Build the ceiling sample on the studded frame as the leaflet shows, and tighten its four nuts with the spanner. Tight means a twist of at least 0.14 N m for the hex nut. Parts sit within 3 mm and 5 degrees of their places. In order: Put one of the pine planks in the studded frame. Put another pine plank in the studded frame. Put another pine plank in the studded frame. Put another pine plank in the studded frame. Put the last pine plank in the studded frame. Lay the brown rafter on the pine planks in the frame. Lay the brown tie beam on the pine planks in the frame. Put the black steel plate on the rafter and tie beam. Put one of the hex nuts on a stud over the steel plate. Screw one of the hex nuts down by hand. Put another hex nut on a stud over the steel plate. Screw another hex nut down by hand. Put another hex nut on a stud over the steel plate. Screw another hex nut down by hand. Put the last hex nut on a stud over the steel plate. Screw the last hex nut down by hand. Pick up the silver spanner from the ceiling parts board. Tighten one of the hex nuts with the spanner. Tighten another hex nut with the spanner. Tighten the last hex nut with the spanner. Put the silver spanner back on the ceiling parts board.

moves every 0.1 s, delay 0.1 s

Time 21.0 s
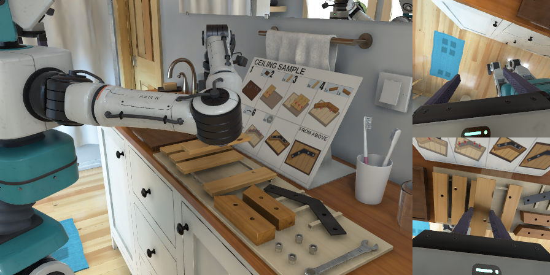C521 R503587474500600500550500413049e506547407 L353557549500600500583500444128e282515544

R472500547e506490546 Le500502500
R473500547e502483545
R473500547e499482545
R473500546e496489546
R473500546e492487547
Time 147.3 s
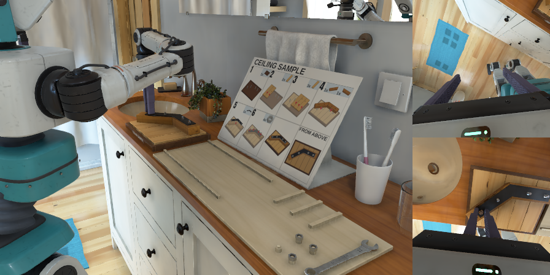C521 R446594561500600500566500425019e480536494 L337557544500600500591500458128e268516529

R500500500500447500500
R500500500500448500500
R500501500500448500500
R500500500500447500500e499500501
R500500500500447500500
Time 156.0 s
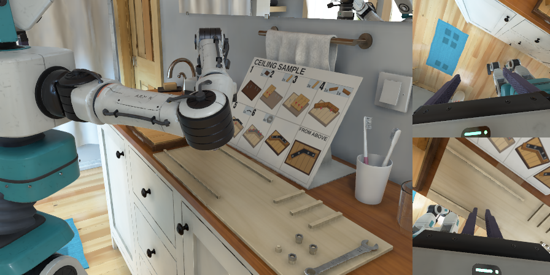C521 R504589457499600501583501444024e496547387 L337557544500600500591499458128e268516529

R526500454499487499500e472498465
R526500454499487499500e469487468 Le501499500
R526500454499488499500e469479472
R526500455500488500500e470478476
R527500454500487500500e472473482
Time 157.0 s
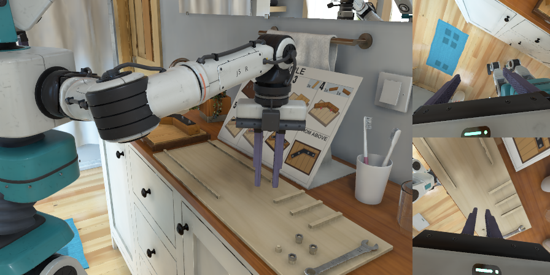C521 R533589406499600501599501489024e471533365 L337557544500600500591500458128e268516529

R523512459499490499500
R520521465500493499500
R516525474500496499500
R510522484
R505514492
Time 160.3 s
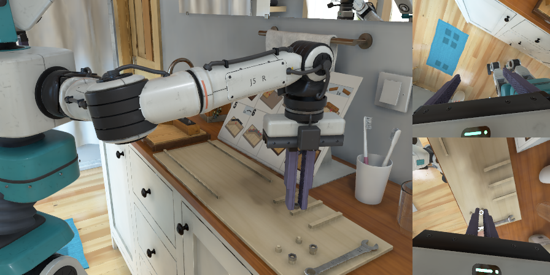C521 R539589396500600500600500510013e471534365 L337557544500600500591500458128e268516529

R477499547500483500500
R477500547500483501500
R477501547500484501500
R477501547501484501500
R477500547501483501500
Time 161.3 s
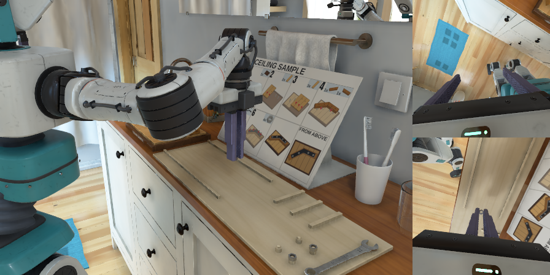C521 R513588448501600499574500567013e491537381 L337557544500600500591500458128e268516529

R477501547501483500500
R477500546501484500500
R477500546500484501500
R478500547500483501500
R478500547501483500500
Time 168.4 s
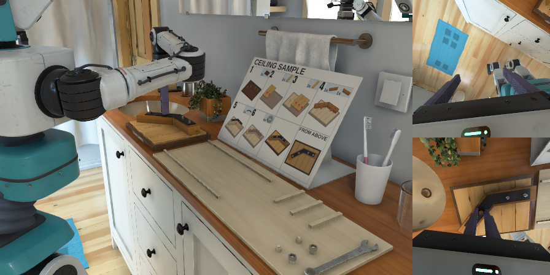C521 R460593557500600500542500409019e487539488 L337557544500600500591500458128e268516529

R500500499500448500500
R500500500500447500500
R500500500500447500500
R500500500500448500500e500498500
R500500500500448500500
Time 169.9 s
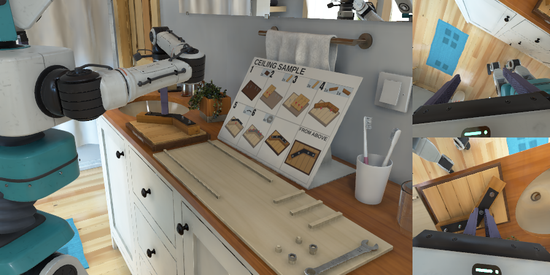C521 R460594557500600500470500595019e487540488 L337557544500600500591500458128e268516529

R500499500500448500500
R500500500500448500500
R500501500500447500500e500498500
R500500500500451501500
R500499500500470501500
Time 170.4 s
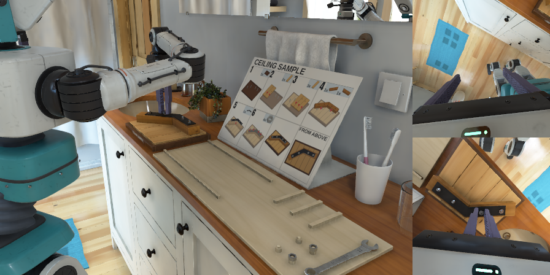C521 R460593557500600500404500528019e487539488 L337557544500600500591500458128e268516529

R500500500500490500500
hold
R500500500500500500497
R500500500500500500496
hold
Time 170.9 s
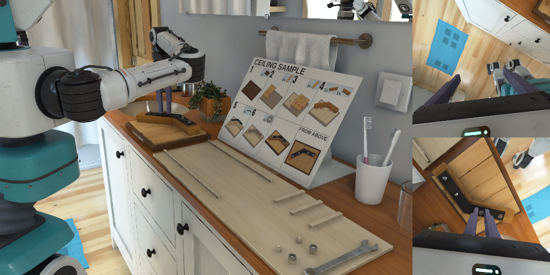C521 R460593557500600500402500519014e487540488 L337557544500600500591500458128e268516529

R500500500500500500497
hold
hold
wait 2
R500500500500523500500
R500500500500545500500
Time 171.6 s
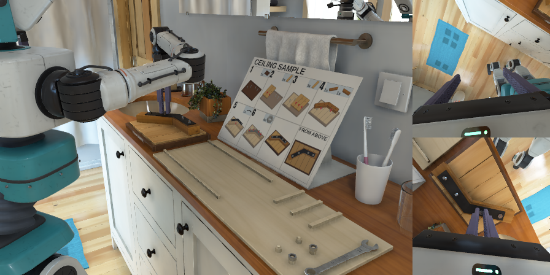C521 R460593557500600500405500532013e487540488 L337557544500600500591500458128e268516529

R500500500500552500500e500498500
R501500500500552500500
R501500500500552499500
R501500500500553499500
R501500500500553500500e500496500
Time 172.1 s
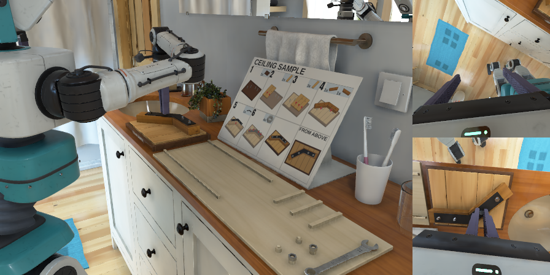C521 R460593557500600500476500597013e487540488 L337557544500600500591500458128e268516529

R501500500500553500500
R501500500500553500500
R501500500500552499500
R501500500500552499500
R501500500500553500500e500497500
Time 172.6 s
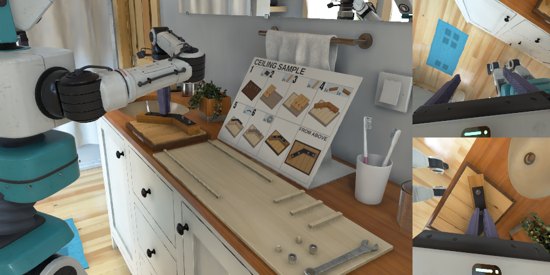C521 R460594557500600500569500572013e487540488 L337557544500600500591500458128e268516529

R501500500500553500500
R500500500500553500500
R500500500500553500500
R500500500500552500500e500499500
R500500499500552500500
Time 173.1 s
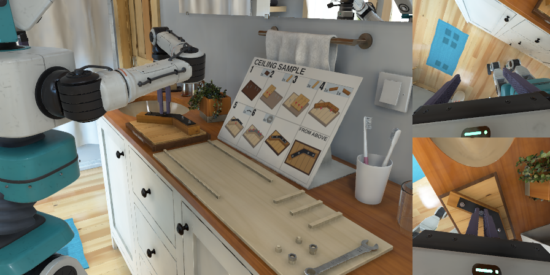C521 R460594557500600500598500480013e487539488 L337557544500600500591500458128e268516529

R500500500500552500500
R500500500500553500500e499498501
R500500500500553500500
R500500500500552500500
R500500500500552500500e501499498
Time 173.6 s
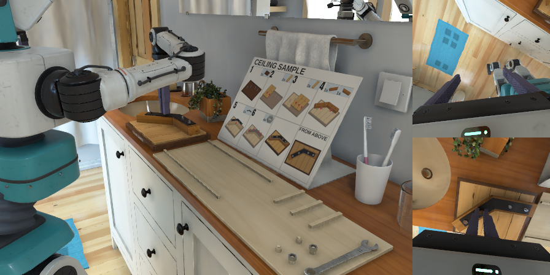C521 R460594557500600500536500407013e487539488 L337557544500600500591500458128e268516529

R500500500500553500500
R500500500500553500500
R500500500500552500500e501499498
R500500500501549500506
R500500500500530500500
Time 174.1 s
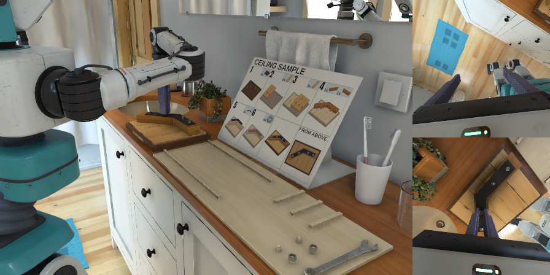C521 R460594557500600500442500419013e487538488 L337557544500600500591500458128e268516529

R500500500500510500500
hold
R500500500500496500500
R500500500500478500500
R500500500500458500500e501498498
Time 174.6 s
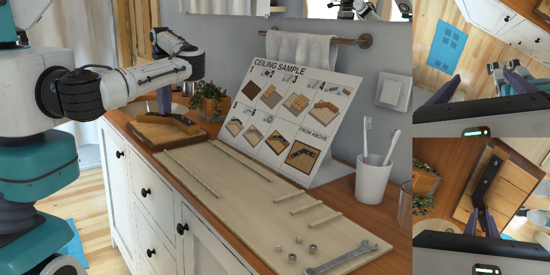C521 R460594557500600500446500416019e487539488 L337557544500600500591500458128e268516529

R500500500500449500500
R500500500500447500500
R500500500500447500500
R500500500500448500500
R500500500499448500500e499498500
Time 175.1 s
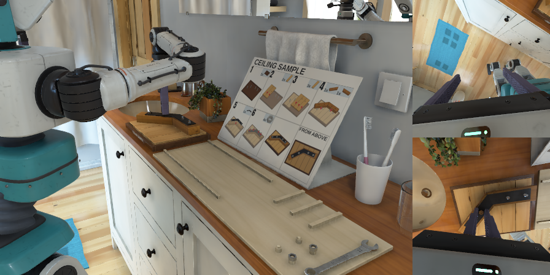C521 R460594557500600500541500409019e488539488 L337557544500600500591500458128e268516529

R500500500499447500500
R500500500500447500500
R500500500500447500500
R500500500500448500500e500498500
R500500500500448500500
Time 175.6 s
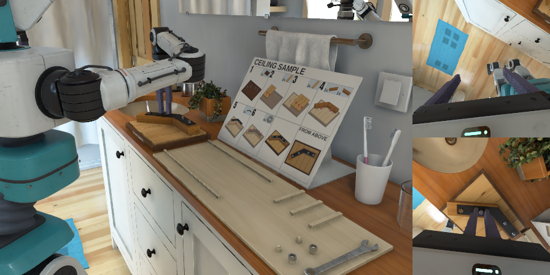C521 R460594557500600500599500486019e487539488 L337557544500600500591500458128e268516529

R500500500500447500500
R500500500500447500500
R500500500500448500500
R500500500500448500500e500497499
R500500500500447500500
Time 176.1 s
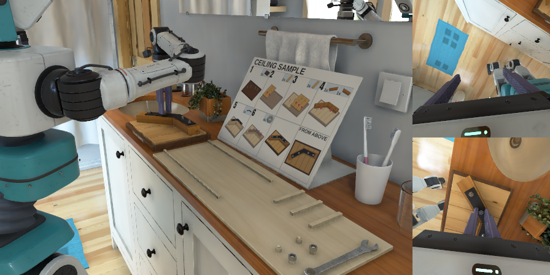C521 R460594557500600500565500576019e487539488 L337557544500600500591500458128e268516529

R501499500500447500500
R500500500500448500500
R500501500500448500500
R500500500501447500500e501499500
R500500500501447500500
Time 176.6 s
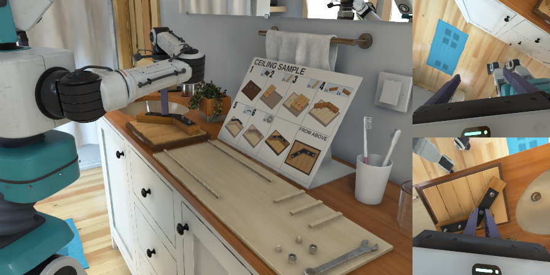C521 R460594557500600500470500595019e487540488 L337557544500600500591500458128e268516529

R500500500500448500500
R500501500500448500500e500499500
R500500500500447500500
R500499500500451500500
R500500500500470500500
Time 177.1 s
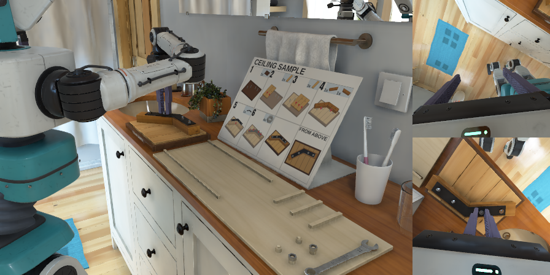C521 R460594557500600500404500528019e487540488 L337557544500600500591500458128e268516529

R500500500500490500500
R500500500
R500500500500500500497
R500500500500500500496
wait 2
R500500500500500500497
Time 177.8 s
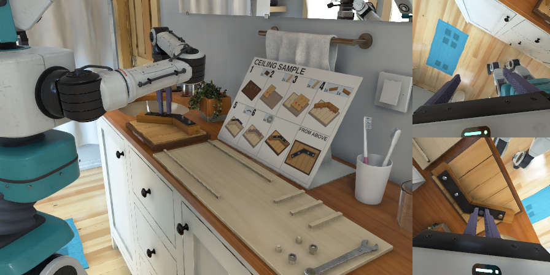C521 R460594557500600500402500518015e487540488 L337557544500600500591500458128e268516529

hold
hold
hold
R500500500500523500500
R500500500500545500500e500498500
R500500500500552500500
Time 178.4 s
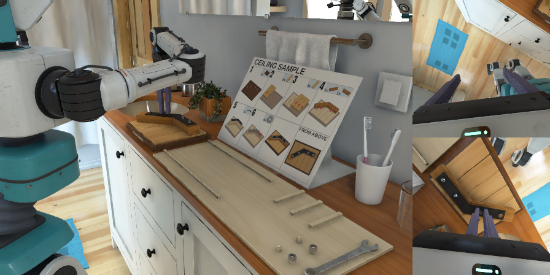C521 R460594557500600500409500541013e487540488 L337557544500600500591500458128e268516529

R500500500500552500500
R500500500500553500500e500499500
R500500500500553500500
R501500500500552500500
R501500500500552500500e500497500
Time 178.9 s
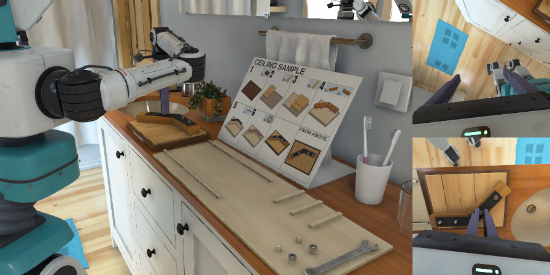C521 R460594557500600500486500599013e488540488 L337557544500600500591500458128e268516529

R501500500500553499500
R500500500500553500500
R500500500500553500500
R500500500499553500500
R500500500499552500500e499497500
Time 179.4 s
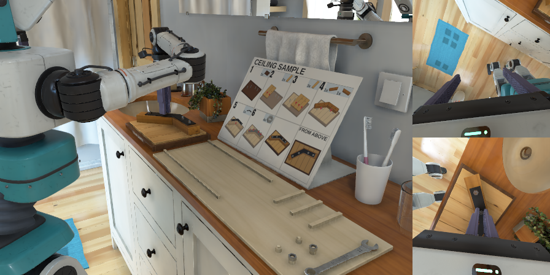C521 R460594557500600500576500565013e487540488 L337557544500600500591500458128e268516529

R500500500500552500500
R500500500500553500500
R500500500500553500500
R500500500500552500500e500498500
R500500500500552500500
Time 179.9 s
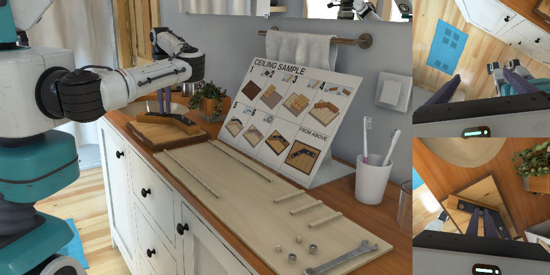C521 R460594557500600500595500470013e487539488 L337557544500600500591500458128e268516529

R500500500500553500500
R500500500500553500500
R500500500500552500500e500498500
R500500500500552500500
R500500500500553500500
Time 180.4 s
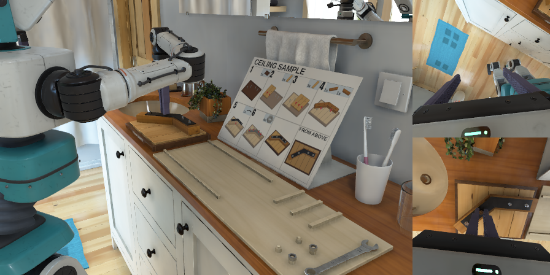C521 R460594557500600500526500404013e487539488 L337557544500600500591500458128e268516529

R500500500500553500500e500498500
R500500500500552500500
R500500500500549500506
R500500500500530500500
R500500500500510500500
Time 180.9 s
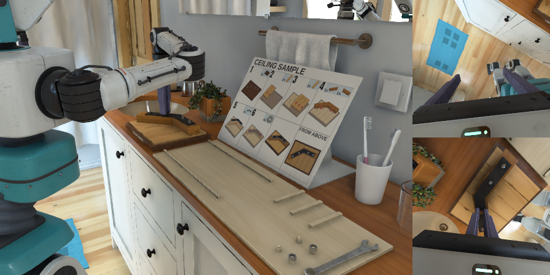C521 R460594557500600500437499422013e487539488 L337557544500600500591500458128e268516529

hold
R500500500500496500500
R500500500501477500500
R500500500501458500500e501497499
R500500500500449500500
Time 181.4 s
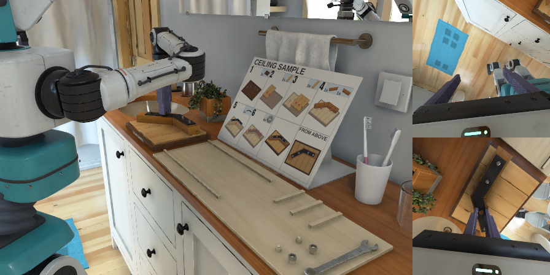C521 R460594557500600500454500411019e488538487 L337557544500600500591500458128e268516529

R500500500500448500500
R500501500500448500500
R500500500500447500500
R500500500500447500500e500498500
R500500500500447499500
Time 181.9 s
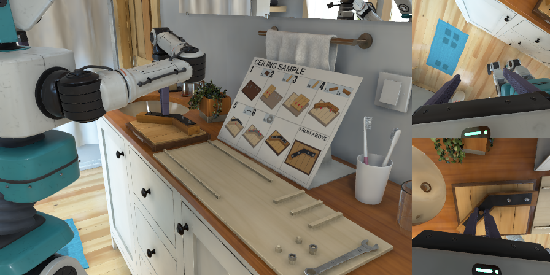C521 R460594557499600500551500414019e488539488 L337557544500600500591500458128e268516529

R500500500500448499500
R500500500500448500500
R501500500500447500500
R501500500500447500500e500499500
R500500500500448500500
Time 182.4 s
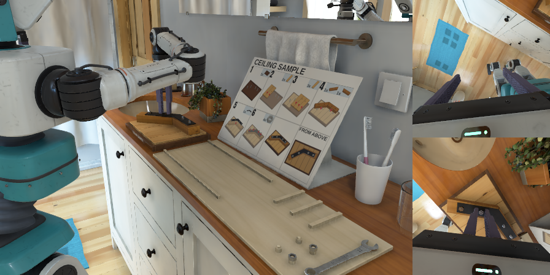C521 R460594557500600500600500497019e488539488 L337557544500600500591500458128e268516529

R500500500500448500500
R500500500500447499500e499498501
R500500500500447499500
R499500500500448500500
R500500500500448500500
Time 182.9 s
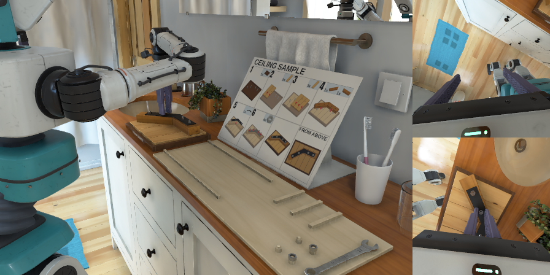C521 R460594557500600500556500583019e487540488 L337557544500600500591500458128e268516529

R500500500500447500500e500499500
R500500500500447500500
R500500500500448500500
R500500500500448500500
R500500500500447500500e500498500
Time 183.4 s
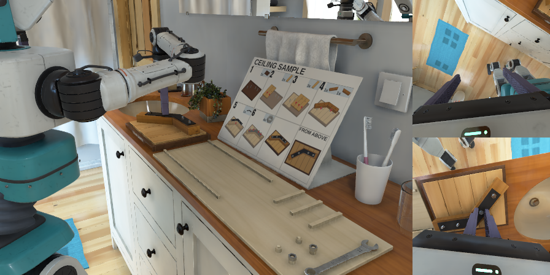C521 R460594557500600500461500592019e487540488 L337557544500600500591500458128e268516529

R500500500500447500500
R500500500500448500500
R500500500500451500500
R500500500500470500500
R500500500500490500500
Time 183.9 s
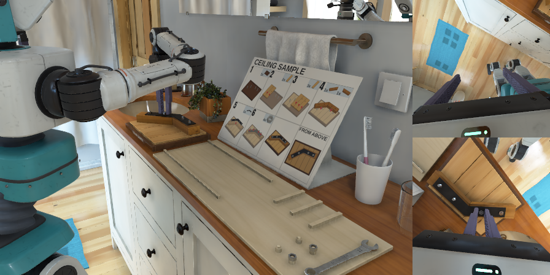C521 R460594557500600500402500522019e487540488 L337557544500600500591500458128e268516529

hold
R500500500500500500497
R500500500500500500496
hold
R500500500500500500497
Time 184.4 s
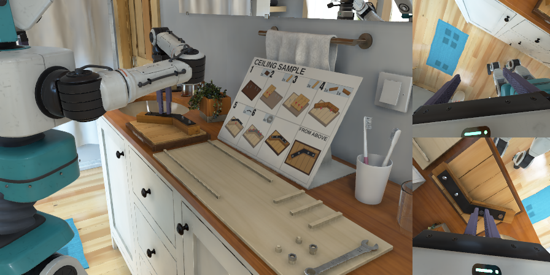C521 R460594557500600500402500518015e487540488 L337557544500600500591500458128e268516529

hold
R500500500500501500497
hold
hold
R500500500500522500496e501497498
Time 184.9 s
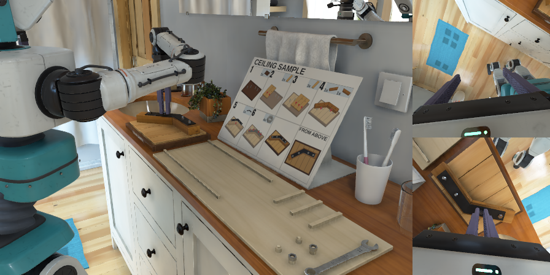C521 R460594557500600500402500519013e487540488 L337557544500600500591500458128e268516529

R500500500500544500508
R500500500500552500500
R500500500500552500500
R500500500500552500500e500498500
R500500500500553500500
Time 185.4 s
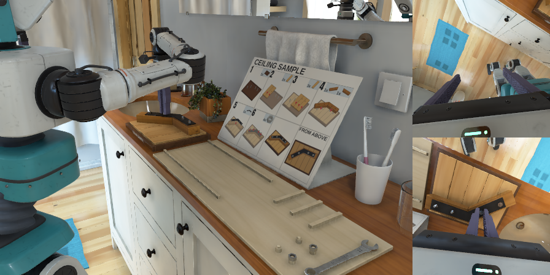C521 R460594557500600500448500585013e487540488 L337557544500600500591500458128e268516529

R500500500500553500500
R500500500500552500500e500498500
R500500500500552500500
R500500500500553500500
R500500500500553500500
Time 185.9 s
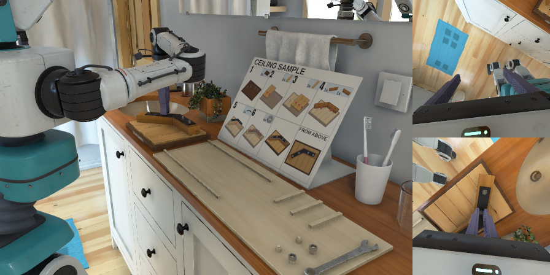C521 R460594557500600500544500590013e488540488 L337557544500600500591500458128e268516529

R500500500500553500500e500499500
R500500500500552500500
R500500500500552500500
R500500500500553500500e499497501
R500500500500553500500
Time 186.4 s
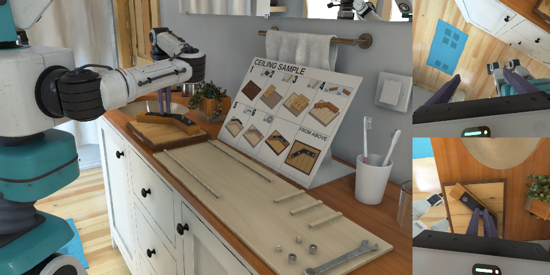C521 R460594557500600500599500510013e487539488 L337557544500600500591500458128e268516529

R500500500500552500500
R500500500500552500500
R500500500500553500500e500499500
R500500500500553500500
R500500500500553500500
